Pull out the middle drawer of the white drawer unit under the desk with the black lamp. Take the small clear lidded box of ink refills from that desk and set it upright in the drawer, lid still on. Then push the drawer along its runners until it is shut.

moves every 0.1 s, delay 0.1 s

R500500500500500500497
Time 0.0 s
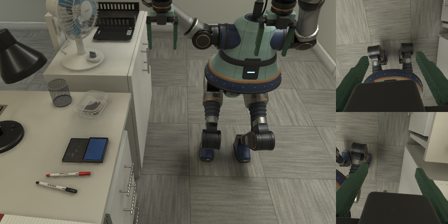C541 R488626481500600500400500505080e476598544 L579618454500600499400500505080e624587502

R497509499499505501500
R492522496497512502500
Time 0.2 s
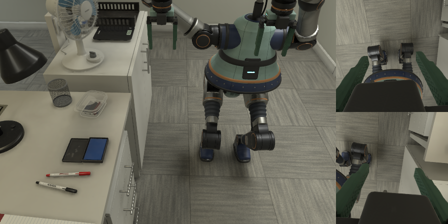C541 R488626481499600500400499506077e476598544 L579618454500600499400500505080e624587502

R489531495495516502500
R489534495494517502495
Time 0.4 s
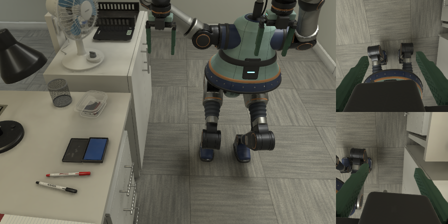C541 R486630481498600499401498513077e475600545 L579618454500600499400500505080e624587502

R489534495495518502500e489518510
R488533495495518502497e493512511
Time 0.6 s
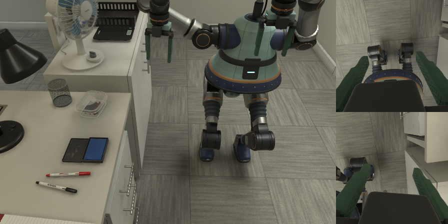C541 R483639479495600494404497529072e471605548 L579618454500600499400500505080e624587502

R488533495495518502500e492514510
R488533495495517502500
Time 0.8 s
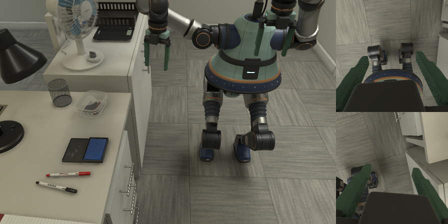C541 R481647478492599491409497542069e470608550 L579618454500600500400500505080e624587502

R488533495495517503500
R488532495495517503495
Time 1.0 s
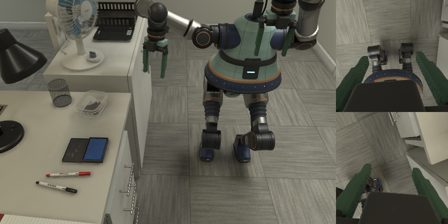C541 R478654477489599489415497553069e468612551 L579618454500600499400500505080e624587502

R489533495494518502500
R489533494494518502497
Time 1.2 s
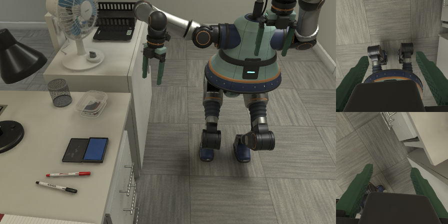C541 R475661477485598486423497564064e466616552 L579618454500600499400500505080e624587502

R490532493494517502500
R490531493494517501500
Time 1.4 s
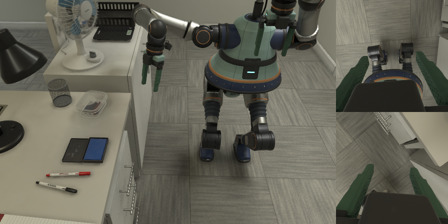C541 R473668475482597484433499574061e464620553 L579618454500600499400500505080e624587502

R491530493494518501500
R492530492493517501496
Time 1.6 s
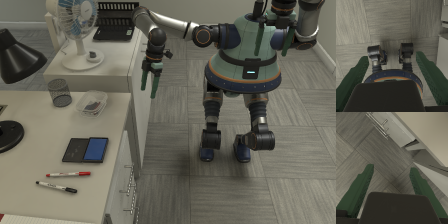C541 R471675474479596482443503582061e464623553 L579618454500600499400500505080e624587502

R493530490493517500500
R493529489492517500500
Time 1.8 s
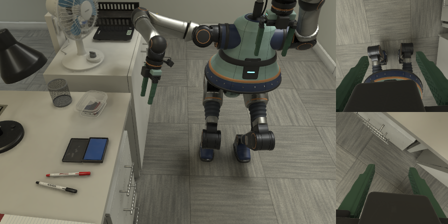C541 R470680472476595481451505587057e463624553 L579618454500600499400500505080e624587502

R494529489492517500500
R494527489492516500495
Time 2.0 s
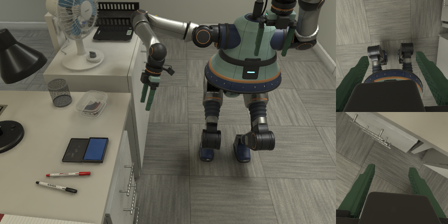C541 R468686470473594479462510592057e463626551 L579618454500600499400500505080e624587502

R495527488492516500500
R495527487491517500500
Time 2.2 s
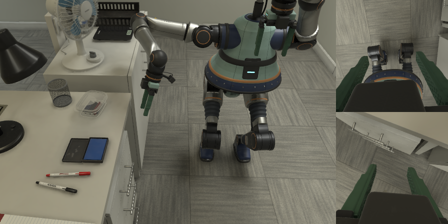C541 R466694467470592476476517596052e462629550 L579618454500600499400500505080e624587502

R496527487490516500500
R497526487490516500496
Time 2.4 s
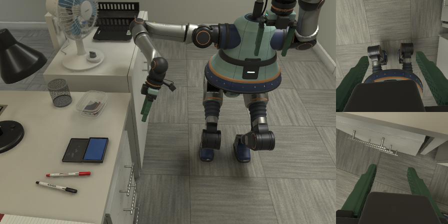C541 R465700465466590474489524596052e461634547 L579618454500600499400500505080e624587502

R497525486490516499500
R497525485490516499500
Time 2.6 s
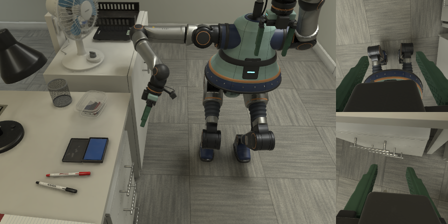C541 R465706462463588471500531595048e460641545 L579618454500600499400500505080e624587502

R498525485490515499500
R498525485490515499496
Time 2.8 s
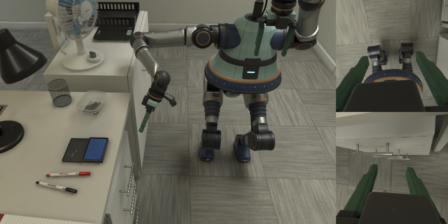C541 R464710459461587470509536593048e460649543 L579618454500600499400500505080e624587502

R498524485490515499500
R499523484489515499500
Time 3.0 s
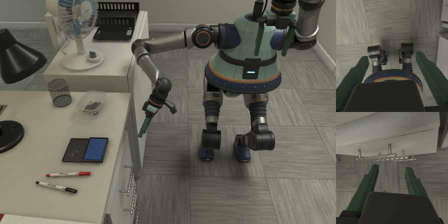C541 R463717456457584468522544587044e461656541 L579618454500600499400500505080e624587502

R499523484489515500500
R499523483489515500497
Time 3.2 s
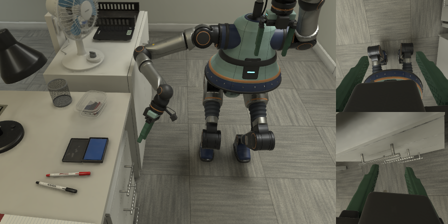C541 R463722452454582466532551580044e463664539 L579618454500600499400500505080e624587502

R499522483489515499500
R499522484489514499500
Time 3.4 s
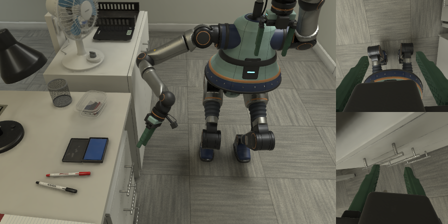C541 R463727449450579465541557571041e466672536 L579618454500600499400500505080e624587502

R500522484489514499500
R501523484489514499496e509509483
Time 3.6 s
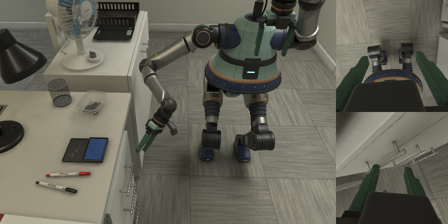C541 R462732445446576464548562562041e470678534 L579618454500600499400500505080e624587502

R500523485489515499500e502491475
R497522486489515499500e501484471
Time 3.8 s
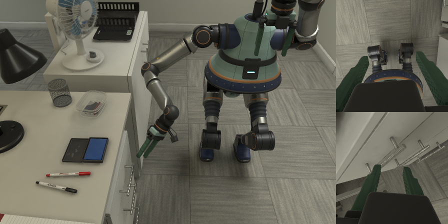C541 R463737442443574464554567551037e472681530 L579618454500600499400500505080e624587502

R498523486489515499500e505486469
R498524486489515499497e510492469
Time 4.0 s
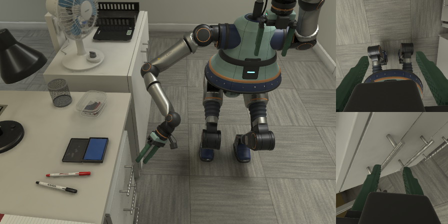C541 R462740439440572464558570542037e472678524 L579618454500600499400500505080e624587502

R499524486489515498500e514498471
R499523486489515498500e518503473
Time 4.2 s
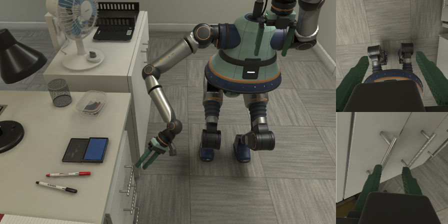C541 R462747435435568466563573526034e474676517 L579618454500600499400500505080e624587502

R499523486489515499500e522508474
R500522485489515499500e526511475
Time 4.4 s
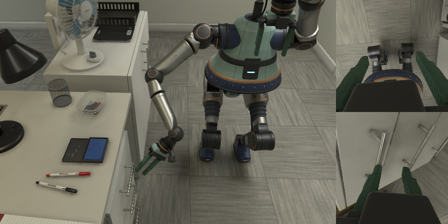C541 R462751433433566467566574515034e478676511 L579618454500600499400500505080e624587502

R501516489491511499500e521509482
R501507496496505500497
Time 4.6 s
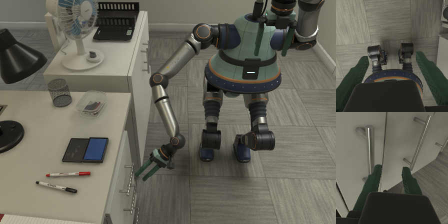C541 R462756429429563470567574499034e483679505 L579618454500600499400500505080e624588502

R500502500499501500497
hold
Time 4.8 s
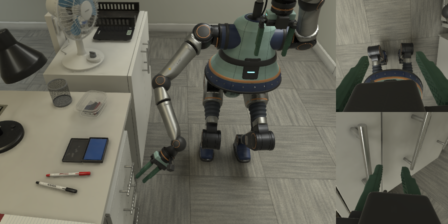C541 R462757428428563470567574496031e486680503 L579618454500600499400500505080e624587502

hold
hold
L500501500
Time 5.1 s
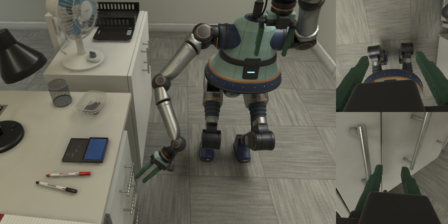C541 R462757429428563470567574496031e486680503 L579618454500600499400500505080e624587502

R500505500e499505500 L500505500e500505500
R500512500e500512500 L500512500e499513500
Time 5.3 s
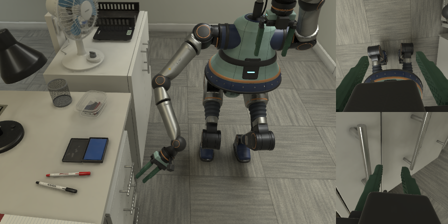C541 R462758429428563470567574496031e486680503 L579618454500600499400500505080e624587502

R500520500e500519500 L500520500e500519500
R500525500e502523500 L500525500e503519501
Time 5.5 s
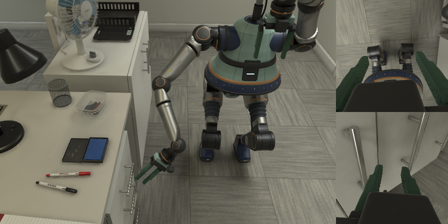C541 R462761429428563470567574496031e486682503 L579622454500600499400500505080e624590502

R500526500e503524499 L500526500e504518501
R500523500e501522500 L500523500e502519501
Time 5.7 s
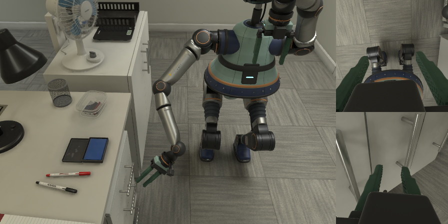C541 R462767429428563470567574496031e486687503 L579627454500600499400500505080e625594502

R500521500e500520500 L500520500e500520500
R500519500e499520500 L500519500e499521500
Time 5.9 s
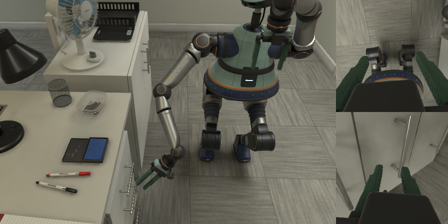C541 R462772429428563470567574496031e487692503 L579632454500600499400500504080e625598502

R500519500e499520500 L500520500e499521500
R500520500e499520500 L500521500e500521500
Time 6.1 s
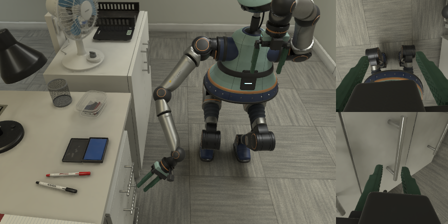C541 R462776429428563470567574496031e487696503 L579636454500600499400500505080e625602502

R500518500e498519500 L500517500e498522499
R500511500e496514501 L500510500e496521498
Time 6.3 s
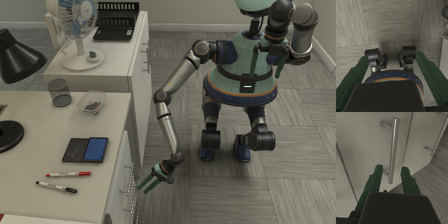C541 R462779429428563470567574496031e487701503 L579640454500600499400500505080e625607502

Re497506501
hold
